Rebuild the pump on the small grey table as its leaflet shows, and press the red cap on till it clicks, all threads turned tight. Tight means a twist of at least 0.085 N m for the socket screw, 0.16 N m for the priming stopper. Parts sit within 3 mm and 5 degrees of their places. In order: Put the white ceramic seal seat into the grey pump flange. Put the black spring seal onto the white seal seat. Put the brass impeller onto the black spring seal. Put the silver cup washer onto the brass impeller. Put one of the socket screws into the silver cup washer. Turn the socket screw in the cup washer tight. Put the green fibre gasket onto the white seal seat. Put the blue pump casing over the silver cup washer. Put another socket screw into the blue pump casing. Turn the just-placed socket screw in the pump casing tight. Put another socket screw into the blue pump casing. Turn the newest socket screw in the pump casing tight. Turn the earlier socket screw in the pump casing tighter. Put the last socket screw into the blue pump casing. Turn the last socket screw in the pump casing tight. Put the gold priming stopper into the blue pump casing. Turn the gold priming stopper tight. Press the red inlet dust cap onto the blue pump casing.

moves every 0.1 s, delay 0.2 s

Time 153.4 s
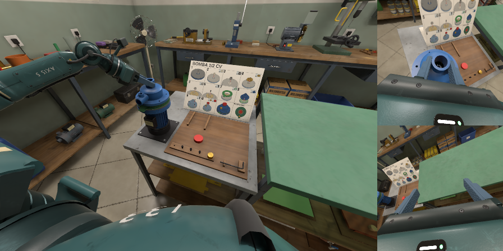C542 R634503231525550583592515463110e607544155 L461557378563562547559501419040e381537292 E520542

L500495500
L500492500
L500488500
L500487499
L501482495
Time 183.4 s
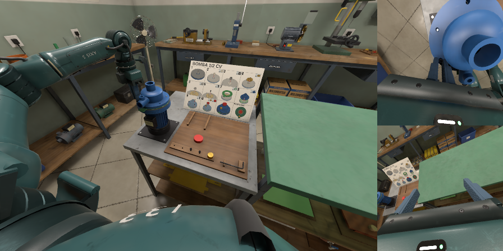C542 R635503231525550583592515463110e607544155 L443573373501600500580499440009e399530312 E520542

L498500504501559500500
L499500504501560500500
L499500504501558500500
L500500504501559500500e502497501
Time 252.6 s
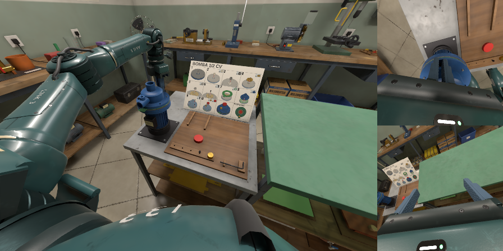C542 R634503231525550583592515463110e607544155 L467574392501600500549499413009e430529327 E520542

L497500503499444500500
L497500502499440500500
L497500501499440500500
L497500501500441500500
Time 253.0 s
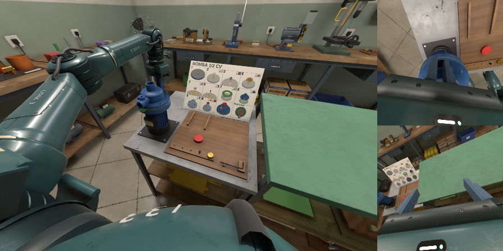C542 R634503231525550583592515463110e607544155 L466574393501600500578499437014e430529327 E520542

L496500500500441500500
L497500499499449500486e498496500
L499500500499491500500
L502500501500535500500
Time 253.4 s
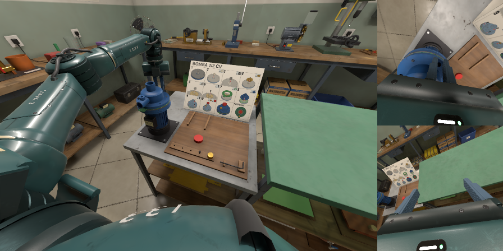C542 R635503231525550583592515463110e607544155 L465574393501600500595499531013e429529327 E520542

L504500501501556500500
L504500500501559500500
L504500499501559500500
L504500498501560500500
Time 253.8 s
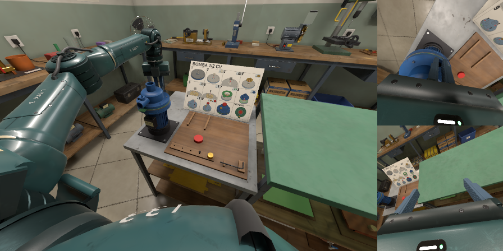C542 R634503231525550583592515463110e607544155 L465574393501600499599499483009e430529327 E520542

L504500498501560499500
L503500498500551499510
L502500499500509499505
L500500502500465500500
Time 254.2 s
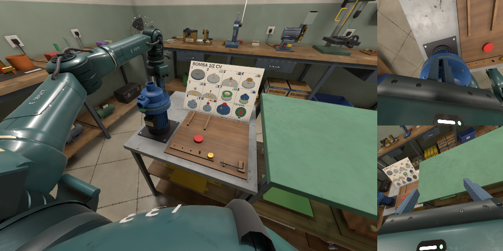C542 R635503231525550583592515463110e607544155 L467574392501600500549500413009e430529327 E520542

L497500503499444500500
L497500502499441500500
L497500501500441500500
L497500500500441500500
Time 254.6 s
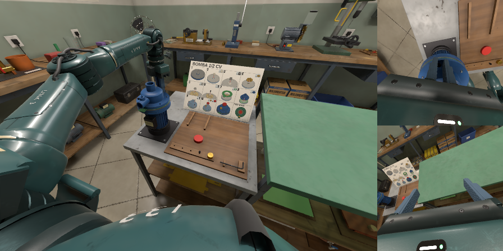C542 R634503231525550583592515463110e607544155 L466574393501600499585499447014e430529327 E520542

L496500500499441500500
L497500500499450500486
L500500500500491500500
L502500500501535500500
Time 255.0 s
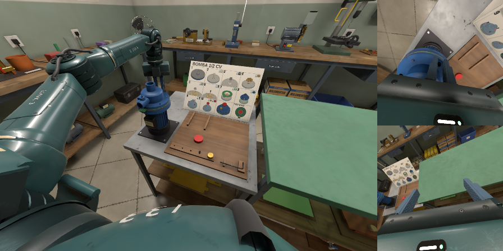C542 R634503231525550583592515463110e607544155 L465574393501600499595499531014e430530327 E520542

L504500500501556500500e502498501
L504500500500559500500e503497499
L504500499500560500500
L504500498501559499500
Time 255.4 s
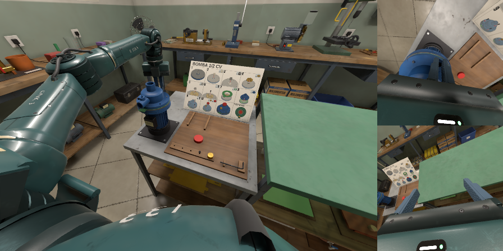C542 R634503231525550583592515463110e607544155 L465574393501600500600499494009e430529327 E520542

L504500498501559499500
L503500497500551500510
L501500499500509500505
L499500502500465500500
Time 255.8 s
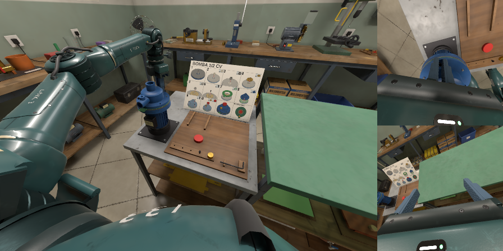C542 R635503231525550583592515463110e607544155 L467574392501600500549500413009e430529327 E520542

L497500503499445500500
L497500502499441500500
L497500501500441500500
L496500501500440500500
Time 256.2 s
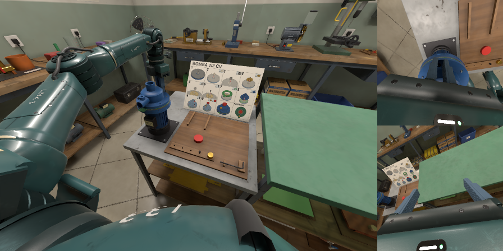C542 R634503231525550583592515463110e607544155 L466574393501600499584499446014e431529327 E520542

L496500500500441500500
L497500500499449500486
L500500500500490500500
L503500500500536500500
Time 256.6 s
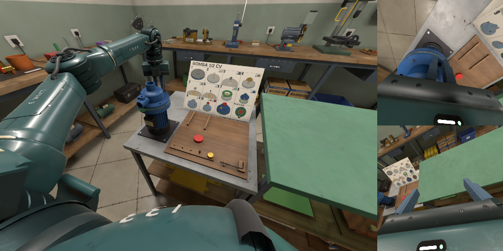C542 R634503231525550583592515463110e607544155 L465574393501600500595499531014e429529327 E520542

L504500500500556500500
L504500500501559500500
L504500499501559499500
L504500498500559499500e500497500
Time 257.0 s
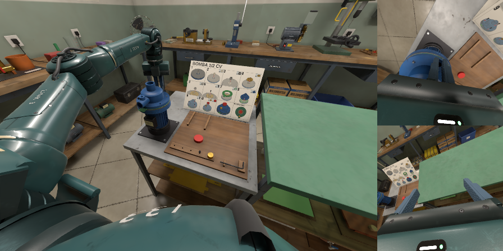C542 R634503231525550583592515463110e607544155 L465574393501600499598499482009e430529327 E520542

L503500497500559500500
L503500497501551500510
L501500499500509499505
L499500502499464499500
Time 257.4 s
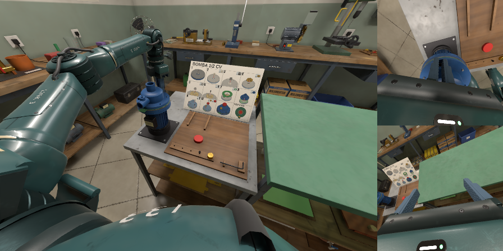C542 R635504231525550583592515463110e607544155 L467574392500600500549500413009e430529327 E520542

L497500503499444500500
L497500502499441501500
L496500501500440500500
L497500501500441500500
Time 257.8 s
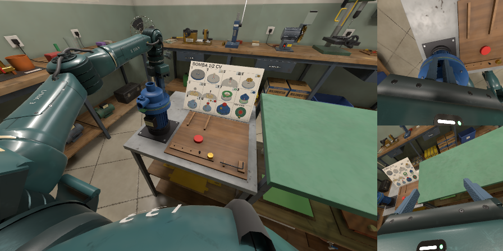C542 R634504231525550583592515463110e607544155 L466574393501600499585499447014e430529327 E520542

L496500500499441500500
L497500499499450500486
L499500500500490500500
L502500501501535500500
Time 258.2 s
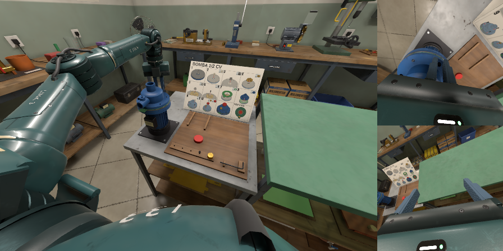C542 R634504231525550583592515463110e607544155 L465574393501600499595499531014e429529327 E520542

L504500500501556500500
L504500500500559500500
L503500499500559500500
L504500498501559500500
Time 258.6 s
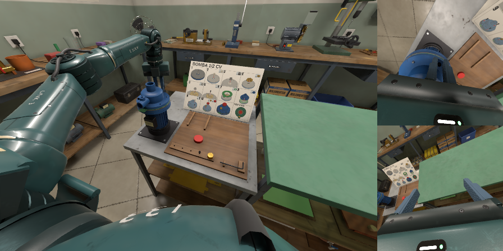C542 R634504231525550583592515463110e607544155 L466574393501600500598499482012e430530327 E520542

L503500497501559500500
L503500497500555499500
L502500498500534499500
L501500499500512500500
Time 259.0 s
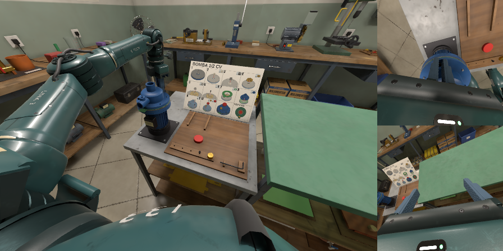C542 R634504231525550583592515463110e607544155 L467574392501600500548499412009e430530327 E520542

L501500500500502500500
hold
L501500500500495499510
L500500501500475499505
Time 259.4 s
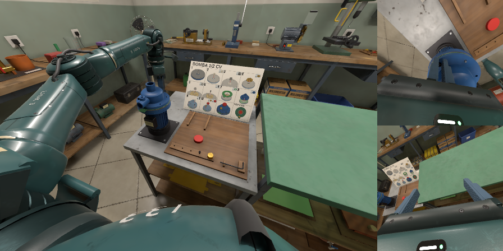C542 R634504231525550583592515463110e607544155 L467574392501600500529499404009e430530327 E520542

L500500502500453500500e502495500
L498501503499443500500
L497500502499441500500
L496500501499440500500
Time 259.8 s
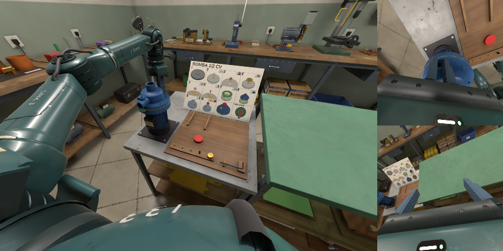C542 R634503231525550583592515463110e607544155 L467574393501600500570499428014e430528327 E520542

L496500500500441500500
L496500500500441500500
L497500500499449500486
L500500500499491500500
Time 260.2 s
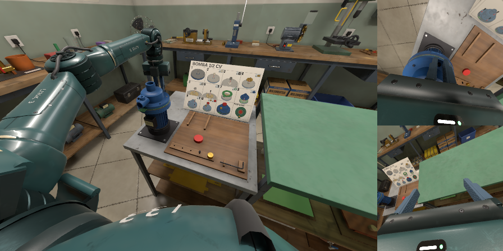C542 R634503231525550583592515463110e607544155 L465574393501600500599499511014e429529327 E520542

L502500500500535500500
L504500500501556500500
L504500499501559500500
L504500499501560500500
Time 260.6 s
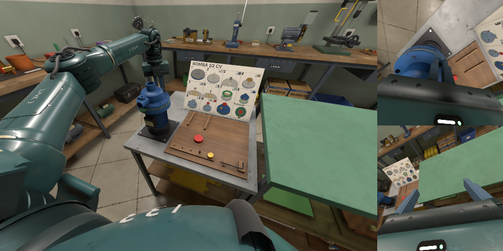C542 R634503231525550583592515463110e607544155 L465574393501600499600499505008e430529327 E520542

L504500498500559500500
L503500497500558500500
L503500497500550499510
L501500499500509499505
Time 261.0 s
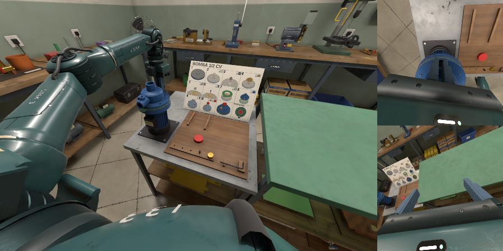C542 R634503231525550583592515463110e607544155 L466574393500600500566499425008e430529327 E520542

L499500502500465500500
L497500503500445500500
L497500502499440500500
L496500502499440500500
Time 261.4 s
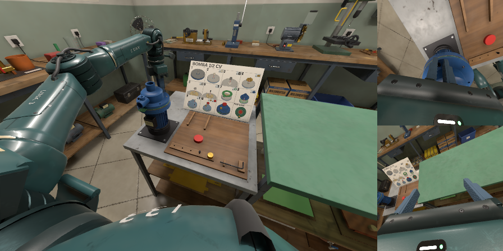C542 R635503231525550583592515463110e607544155 L467574393501600500570499429013e430529327 E520542

L497500501500441500500
L497500500500441500500
L497500499499448500486
L499500500499490500500e501497500
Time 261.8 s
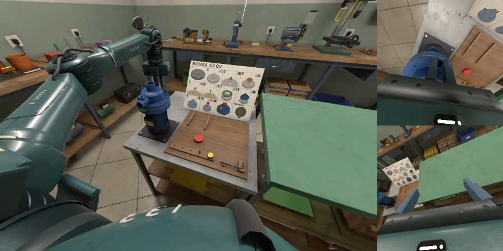C542 R634503231525550583592515463110e607544155 L465574393501600500599499510013e429529327 E520542

L502500500500536500500
L504500500501555500500
L504500500501559500500
L504500499501559500500
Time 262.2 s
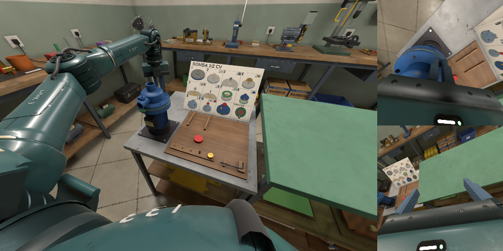C542 R635504231525550583592515463110e607544155 L465574393501600499600499505009e430529327 E520542

L504500498501559500500
L504500498500560499500
L503500497500552499510
L501500499500510500505
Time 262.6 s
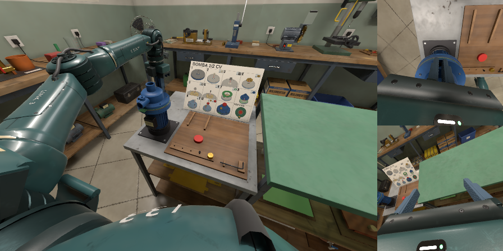C542 R634504231525550583592515463110e607544155 L466574393500600500574500433009e430529327 E520542

L499500502500464500500
L498500503499444500500
L497500502499441500500
L496500501500441500500
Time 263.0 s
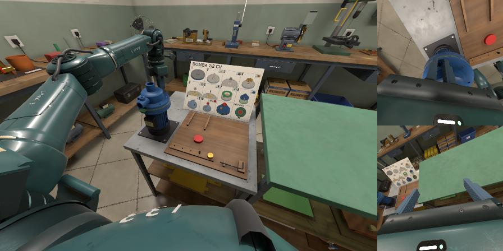C542 R634504231525550583592515463110e607544155 L467574393501600500570499429014e430530327 E520542

L496500501500441500500
L497500500499441500500
L497500499499449500486e497495498
L499500500500491500500
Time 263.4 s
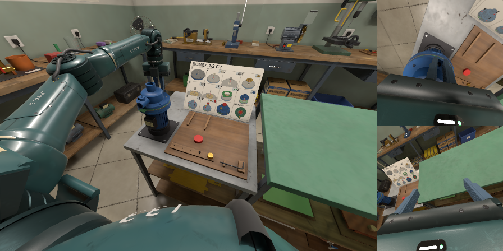C542 R634504231525550583592515463110e607544155 L465574393501600500600499499014e430530327 E520542

L502500501501535500500
L504500500501556500500
L504500499500559500500
L504500499500559500500
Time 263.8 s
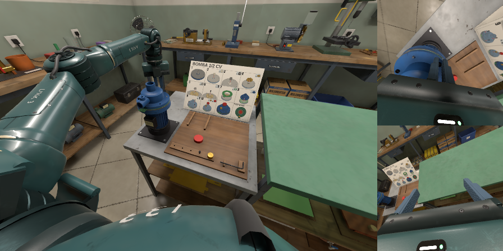C542 R634503231525550583592515463110e607544155 L465574393501600500600499505009e430528327 E520542

L504500499501557499500
L503500498501543499500
L499500500500486500500
hold
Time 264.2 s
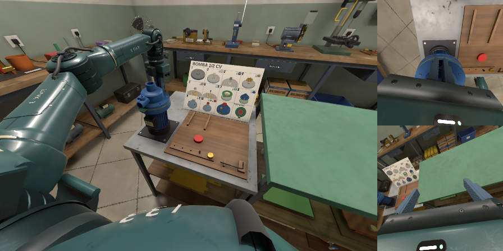C542 R634503231525550583592515463110e607544155 L466574393501600500570499428009e430529327 E520542

hold
hold
hold
L500500500500500500510
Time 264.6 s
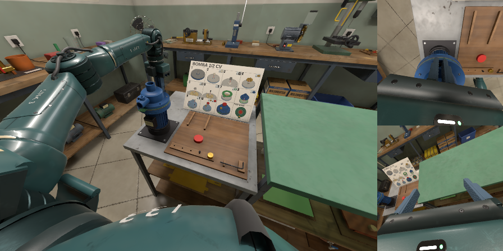C542 R634503231525550583592515463110e607544155 L466574393501600500583499444009e430529327 E520542

L500500500499500500505
hold
hold
L500500500500493500500
L499500500500471501500
